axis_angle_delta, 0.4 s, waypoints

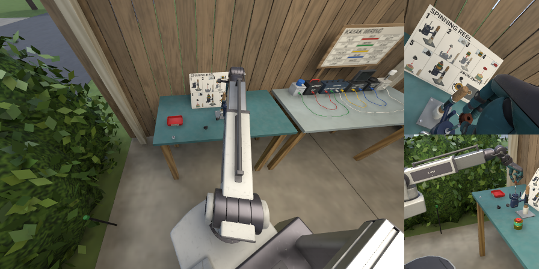R 655 -420 280, 1 0 -100, 82 -58 0, 11, tips 14 34 122, 24 59 122, 6 60 123, -8 29 65, -17 31 58. Base. Camera 21 132 826, 56 -31 -77, -48 -88 0

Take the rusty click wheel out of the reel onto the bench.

position: 2.2 6.8 -0.3; rotation: -0.01 -0.01 1.00 4.9; gripper: 0.7; thumb: 0.1 0.2 -0.1; index: 0.0 -0.2 0.0; middle: 0.0 -0.1 0.0; ring: 0.0 0.0 0.5; little: 0.0 0.0 0.7
base: 0.0 0.0 0.0
